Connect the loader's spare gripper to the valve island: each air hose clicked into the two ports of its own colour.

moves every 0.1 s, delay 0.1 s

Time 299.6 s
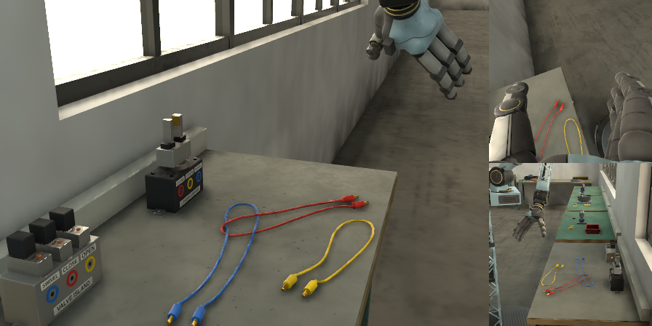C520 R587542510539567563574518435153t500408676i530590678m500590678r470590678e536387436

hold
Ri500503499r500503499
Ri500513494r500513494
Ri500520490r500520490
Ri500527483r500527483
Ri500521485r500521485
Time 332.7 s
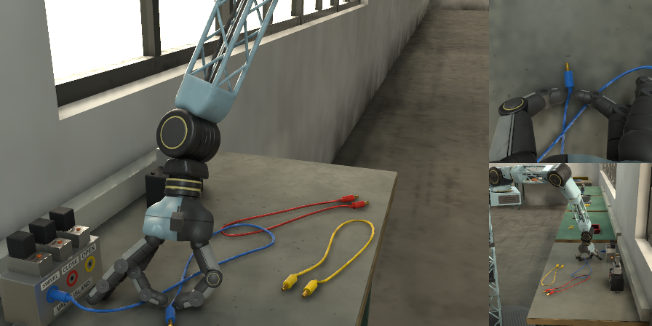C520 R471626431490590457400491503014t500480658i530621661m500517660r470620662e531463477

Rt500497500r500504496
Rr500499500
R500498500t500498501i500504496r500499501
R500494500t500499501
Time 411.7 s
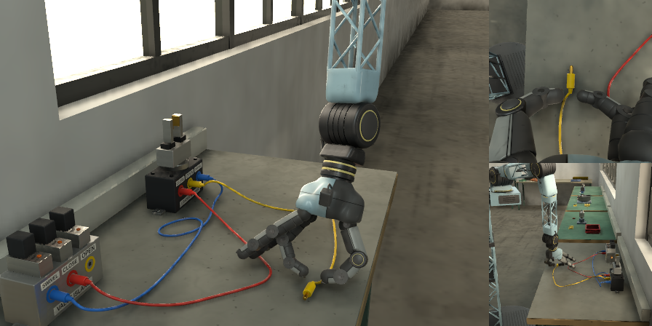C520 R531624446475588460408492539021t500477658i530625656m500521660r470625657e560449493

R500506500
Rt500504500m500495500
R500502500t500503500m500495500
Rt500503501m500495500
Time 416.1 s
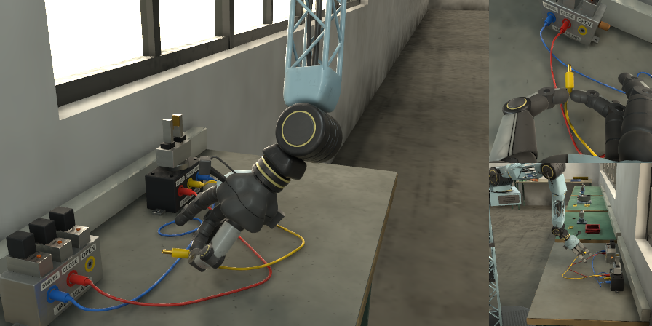C520 R477610441436577505503496600001t500486658i530594676m500510660r470595676e538451480

R467507494500516491500
R467507494499516491500
R469507496499516492500
R471506498498516493500
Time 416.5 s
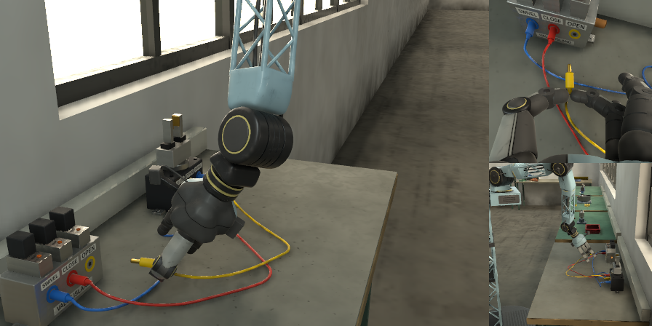C520 R465613440447583515522497598001t500486658i530594676m500510660r470595676e524448468

R475506499498515495500
R478506501499513497500
R482505504500509499500
R486504505
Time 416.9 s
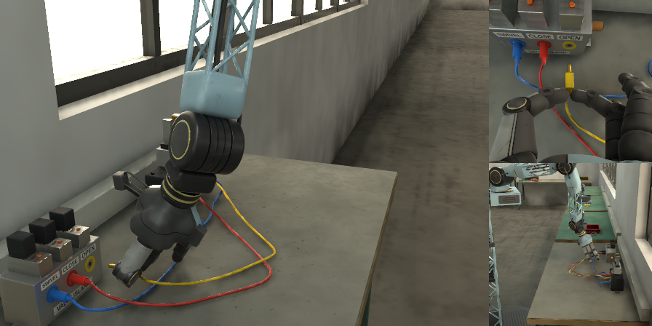C520 R455616440456587523541497591001t500486658i530594676m500510660r470595676e513447456

R492503503500502500500t500506496m500491495
Rt500504498m500494497
R500499500501500500500i500503499m500495497r500502499
Ri500505498r500505498
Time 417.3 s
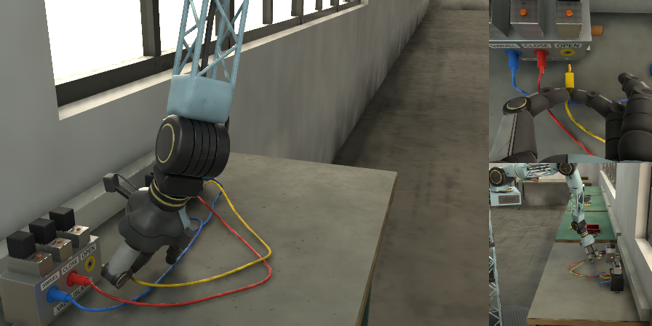C520 R452617441457587524544497590001t500486658i530594676m500510660r470595676e511448453

Ri500506498r500506497
Ri500505498
hold
Rt500503498i500499501m500496498r500499500
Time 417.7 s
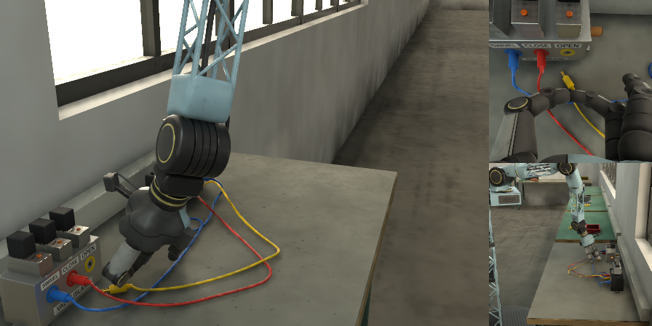C520 R453617441457587524543496590000t500488657i530601673m500508659r470601674e510448453

Ri500496502m500495497r500497501
R500497500500499500500i500497501m500495498r500498501
R500487500500497499500t500499499i500507496m500501499r500508496
R501480501500494500500t500493501i500516490m500509501r500519488
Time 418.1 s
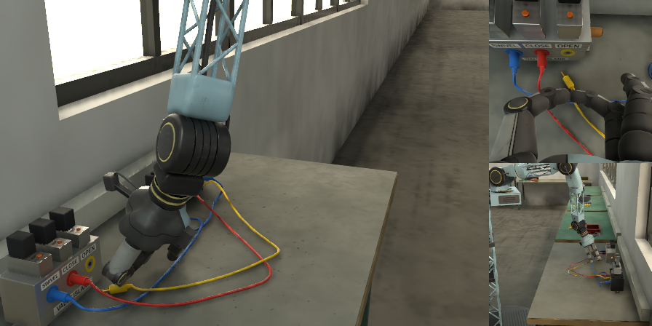C520 R453616441456587524542496591000t500488657i530598675m500507659r470599674e510448453

R502482503501489502500t500490501i500521486m500513501r500520487
R504490505502484504500t500491501i500516489r500517488
R503496506502482502500i500511492m500506501r500510492
R503499505501482498500i500506495
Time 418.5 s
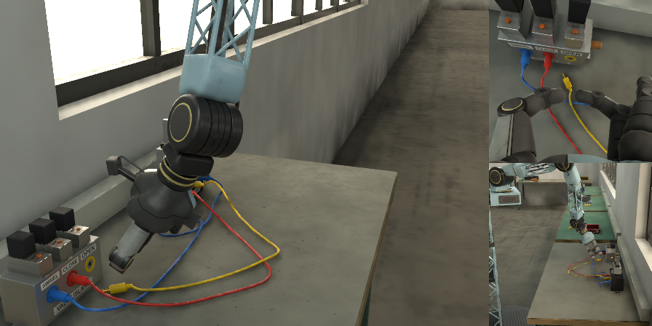C520 R453609443450585518526495596017t500479658i530621660m500519660r470621660e515442457

R502499504500483494500
R501499504499485490500
R499501504500488489500i500503498
R496504502500490490500
